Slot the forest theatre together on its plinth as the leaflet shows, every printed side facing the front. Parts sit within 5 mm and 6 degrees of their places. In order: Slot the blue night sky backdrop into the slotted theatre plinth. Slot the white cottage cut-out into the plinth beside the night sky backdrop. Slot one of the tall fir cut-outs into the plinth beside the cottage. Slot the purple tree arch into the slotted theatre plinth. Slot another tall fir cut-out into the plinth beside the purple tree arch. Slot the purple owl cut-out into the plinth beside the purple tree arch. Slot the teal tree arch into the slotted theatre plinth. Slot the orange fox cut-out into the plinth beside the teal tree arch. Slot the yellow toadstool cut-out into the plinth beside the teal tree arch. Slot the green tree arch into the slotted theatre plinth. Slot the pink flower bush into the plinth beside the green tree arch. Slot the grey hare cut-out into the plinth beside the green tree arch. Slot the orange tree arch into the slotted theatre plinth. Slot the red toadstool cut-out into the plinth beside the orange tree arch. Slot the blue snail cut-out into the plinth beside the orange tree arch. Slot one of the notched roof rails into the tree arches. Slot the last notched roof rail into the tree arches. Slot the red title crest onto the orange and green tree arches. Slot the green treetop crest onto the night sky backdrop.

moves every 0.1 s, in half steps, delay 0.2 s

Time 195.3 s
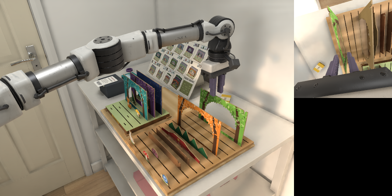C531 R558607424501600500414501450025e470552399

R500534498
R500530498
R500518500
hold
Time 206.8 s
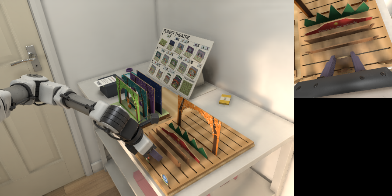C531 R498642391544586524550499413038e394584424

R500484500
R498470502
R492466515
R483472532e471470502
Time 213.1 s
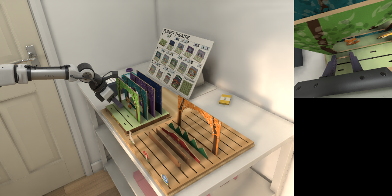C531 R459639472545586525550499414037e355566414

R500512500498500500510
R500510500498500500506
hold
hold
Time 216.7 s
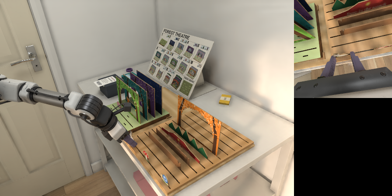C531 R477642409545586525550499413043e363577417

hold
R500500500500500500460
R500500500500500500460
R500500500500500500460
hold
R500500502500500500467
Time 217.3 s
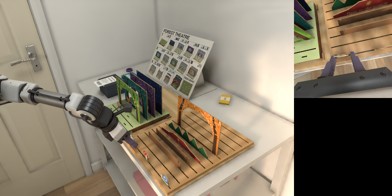C531 R477643409545586525550499413043e363577417

hold
R500498500
R500484500
R499470504
R496464516502500500500
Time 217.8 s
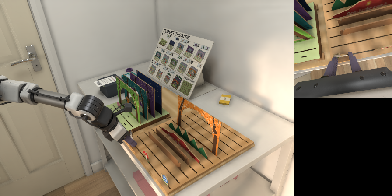C531 R477643409545586524550499413032e363577417

R490470531502500502500e488462500
R481474560506500503500e478450497
R474476585508500503500e473452490
R473482603507500505500e479462491
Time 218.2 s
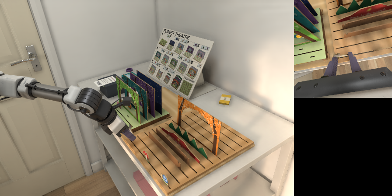C531 R476636413544586525550500413032e362572417

R478490610509500505500e488464496
R482502611509500505500
R487512603509500505500
R493518580
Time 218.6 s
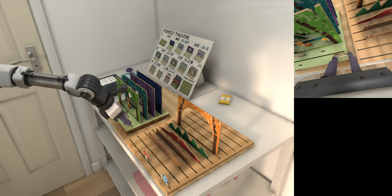C531 R471633433541586530550506414032e358563416

R497518552
R501510524502500500500
R501504508
hold
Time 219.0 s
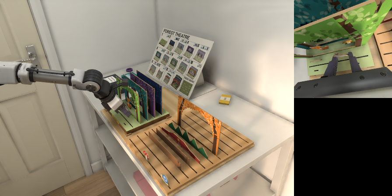C531 R470636450539586533550511414032e359563417

hold
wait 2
R500500498
R501500496
R501504496
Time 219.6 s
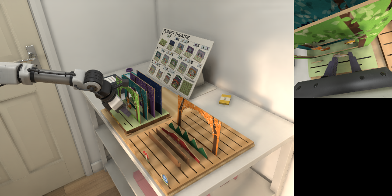C531 R470636451539586534550512414032e360563417

R500508498
R502510500
R502510500
R503506496
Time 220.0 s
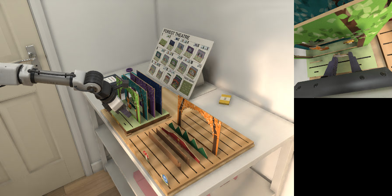C531 R470637451539586534550512414032e360564417

R503502492498500498500
R503500496491500495500e494498497
R500502498485500492500
R500504500485500492500
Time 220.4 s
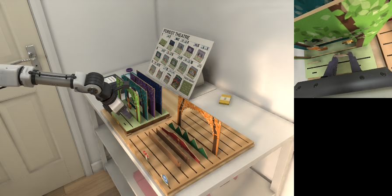C531 R470638450540585534550511414032e360565417

R498504500489500492500
R500504500493500495500
hold
hold
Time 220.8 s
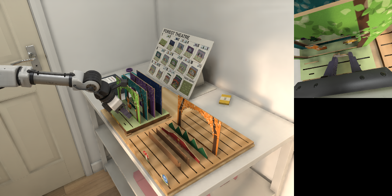C531 R470639450544586526550500414032e358565416

hold
R500506498
R500510498498502500510
R500510498498502500505
hold
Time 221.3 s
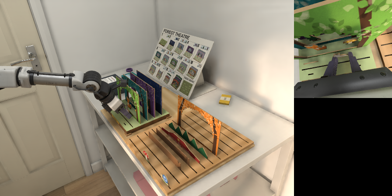C531 R470640451545586525550499414032e358566416

R500504498
hold
hold
R498496500
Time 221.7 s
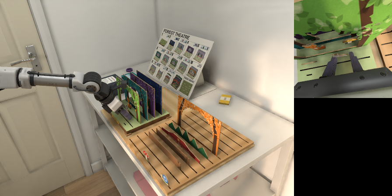C531 R470641450545586525550499413037e358567416

R489478494e492476497
R480458487502500502500
R475442476503508507500
R478436467505518511500
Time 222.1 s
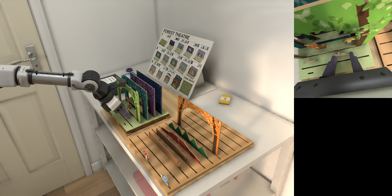C531 R469638450545586525550499413037e357565415

R492442458506526515500
R505454452508530517488
R517466448507532519500e527444512
R526474447505532519500e540452518
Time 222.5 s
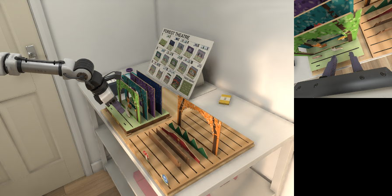C531 R465625442541589522537506407037e354553413

R534480446506534517500e550460521
R540484449506534517500
R547482456506534517500
R551480465504534517500
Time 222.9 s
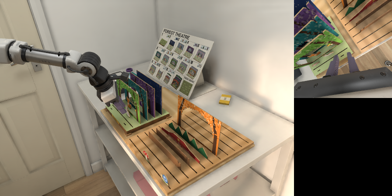C531 R471620431534592518513515402025e361543417

R554480473502534516500
R557480480502534514500
R560478488502534514500e574482517
R559478496502534514500e577484513
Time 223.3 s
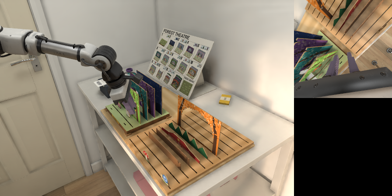C531 R481616424526596513487517402025e375538422

R561478499502534514500e577490511
R561480499502534514500e578496509
R563482499500536514500e578500507
R563484499500536512500e580502503
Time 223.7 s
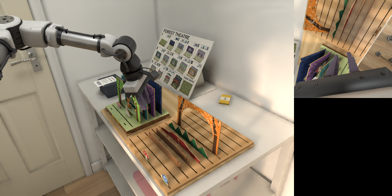C531 R494612423519598509461516409025e391536425

R563486499498536512500
R563488497498534512500
R563490497498534512500
R563492495498536512500
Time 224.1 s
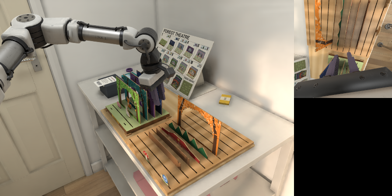C531 R507608423511599505438511423025e408536426

R563492495496536512500
R563492495497534510500e581510481
R563494497497526508500e578506477
R557494496497516504500
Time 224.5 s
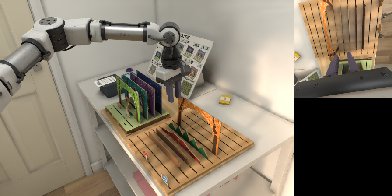C531 R520607421503600501419503441025e425540424

R535496497
R514498500
hold
R500500500
